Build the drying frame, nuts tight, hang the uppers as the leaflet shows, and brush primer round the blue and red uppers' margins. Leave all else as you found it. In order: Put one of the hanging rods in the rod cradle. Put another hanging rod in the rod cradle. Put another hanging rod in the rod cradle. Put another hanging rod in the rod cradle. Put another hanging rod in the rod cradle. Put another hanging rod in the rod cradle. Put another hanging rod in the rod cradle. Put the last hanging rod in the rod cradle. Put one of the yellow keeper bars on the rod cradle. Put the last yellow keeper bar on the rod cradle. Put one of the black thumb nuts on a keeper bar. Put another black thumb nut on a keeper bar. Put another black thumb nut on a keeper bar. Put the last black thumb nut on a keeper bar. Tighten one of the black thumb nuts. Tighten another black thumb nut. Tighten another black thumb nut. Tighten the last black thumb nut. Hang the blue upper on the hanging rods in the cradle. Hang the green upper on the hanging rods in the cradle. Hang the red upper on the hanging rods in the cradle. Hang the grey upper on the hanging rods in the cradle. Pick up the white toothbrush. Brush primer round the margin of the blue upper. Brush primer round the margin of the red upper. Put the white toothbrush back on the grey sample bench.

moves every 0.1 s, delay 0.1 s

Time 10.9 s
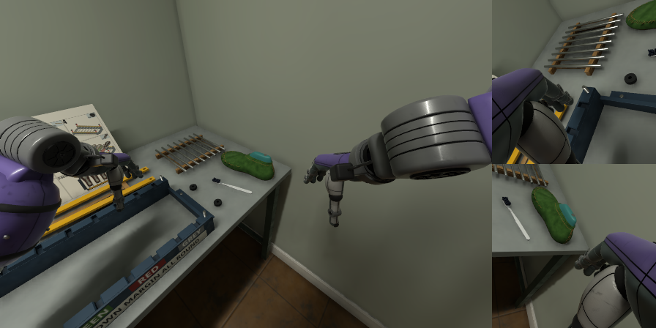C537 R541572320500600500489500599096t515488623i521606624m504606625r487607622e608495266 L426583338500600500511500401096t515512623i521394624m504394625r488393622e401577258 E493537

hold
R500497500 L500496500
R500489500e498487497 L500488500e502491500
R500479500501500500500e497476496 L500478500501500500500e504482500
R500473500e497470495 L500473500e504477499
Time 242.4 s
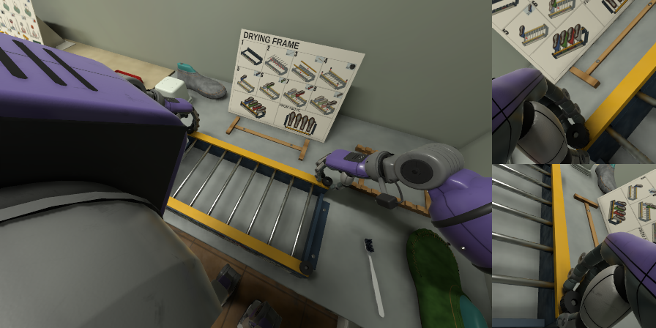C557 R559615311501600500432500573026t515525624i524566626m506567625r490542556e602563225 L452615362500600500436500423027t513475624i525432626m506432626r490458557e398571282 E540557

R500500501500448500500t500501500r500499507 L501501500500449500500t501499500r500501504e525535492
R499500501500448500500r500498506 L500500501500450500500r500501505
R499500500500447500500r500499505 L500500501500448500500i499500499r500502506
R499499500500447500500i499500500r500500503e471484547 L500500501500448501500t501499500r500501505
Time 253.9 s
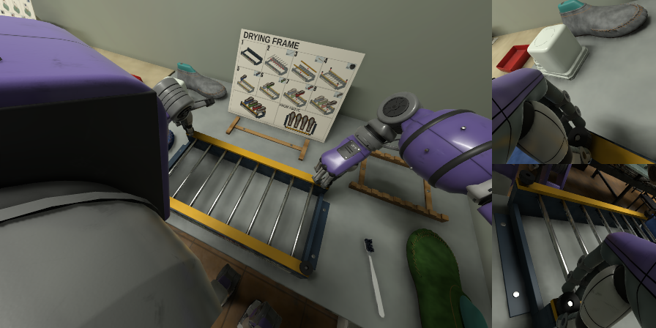C557 R559615311500600500407500463023t515525625i524562626m506563625r490541566e589553254 L452615362500600500546500411021t515473625i524436626m506437625r490460566e410583288 E540557

R500501500500523500500t501507498i500495499m500499499 L500500500500523500500t500492499i499505499m500501499r500500499
R501501499500533500500t501512497i500493498m500498498r500500497 L501500499500532500500t500487497i499507498m500502498r500500497
R501500499500539500500t502516496i499491498m500496497e524502467 L501500499500537500500m500503498
R500500499500539500500t504516496m500494497r500500497 L501500499500538499500t500488497i499507498m500504498r500500497
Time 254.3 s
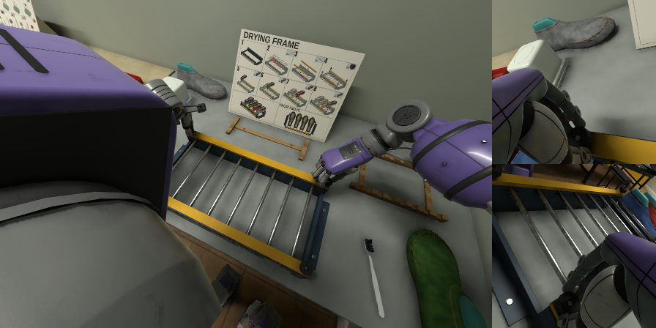C557 R559615311501600500400501494021t513526624i524562626m506562625r490541566e594554246 L452615362500600500517500401020t515472624i524437626m506438625r490460565e404578284 E540557

R500500500500540500500t505515497r500500497 L500500499500538499500t501488497i499508498m500506498r500500497
R500500499501540501500r500500497e517495470 L500500499500538500500t501487497i499509498
R500500499501541501500 L500500499500539500500r500500497
R500500499500540500500r500500497 L500500499500538500500m500507497r500499497
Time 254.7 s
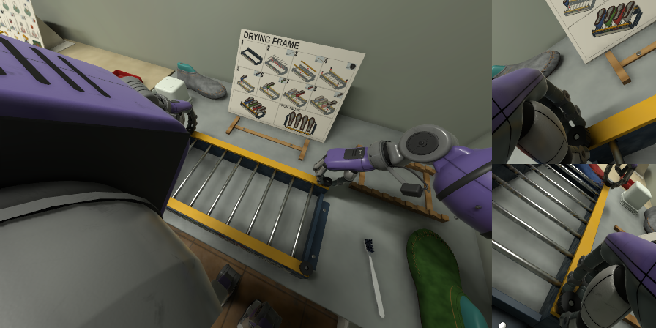C557 R559615312501600500414501550019t513527624i524561626m506562625r490541562e602553233 L452615362500600500461500408019t515471624i524436626m506437625r490459561e395566282 E540557

R500500498500540500500 L499500499500538500500i498509497
R499500498500540500500 L499500499499538500500r500499497
R499500499501536500500t506513497i499491497r500501498 L499500499499534500500
R499500499501521500500 L499500499500520499500
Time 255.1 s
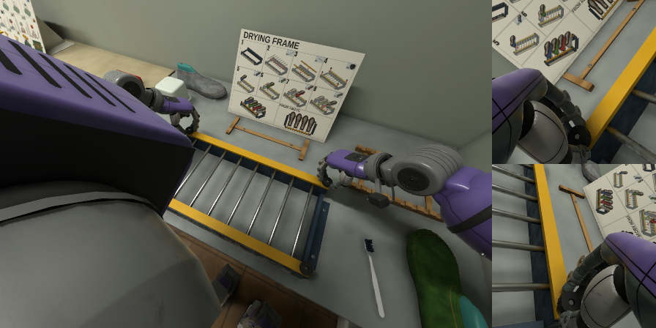C557 R559615311500600499456501590019t513528624i524562626m506563625r490541559e606552226 L452615362500600500418500442019t516471624i524436626m506438625r490458558e392555289 E540557

Lr500499499
R499500499500501500500i498491497r500501498 L500500498500502500500
hold
hold
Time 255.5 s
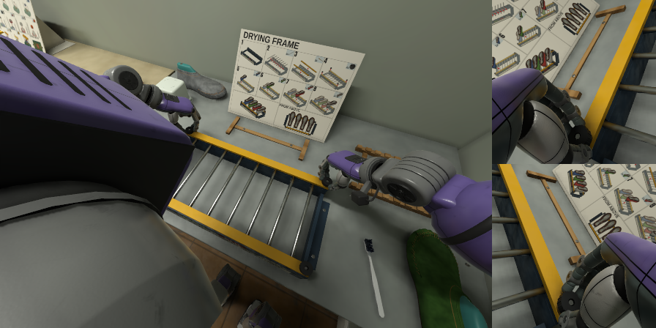C557 R559615312500600500473500596019t514528624i525561626m506562625r490542557e605554225 L452615362501600501409501458019t518471624i524436626m506438625r490458556e393555291 E540557

R498500498500511500500t506516496i498489497m499492497r500501500 L499500498499512501500t497485495i498511496
R498500498500523500500t507524492i497485495m499488495 L499500498499523501500t498477492i498515495m499510496
R498500499500528500500t507525491i497484494m499487494 L499500498499529500500t498476491i498516494m499511495
R498500499500529500500t506526491i497483493m500486494 L499500498500529500500
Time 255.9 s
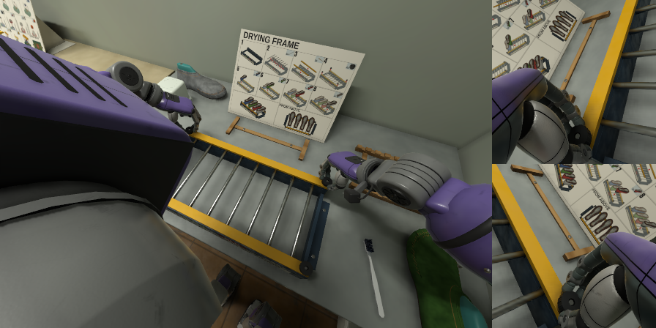C557 R559615311500600500489500599018t515528624i524562626m506562625r490543556e604557225 L452615362500600500404500473018t518470624i524436626m506438625r490457556e394554295 E540557

R498500499500528500500 L500500498500529501500i497517494
R498500499500529500500e488513514 L500500497499529501500
R498500499500529500500 L499500497499530501500
R498499499500528499500 L499500496499530500500
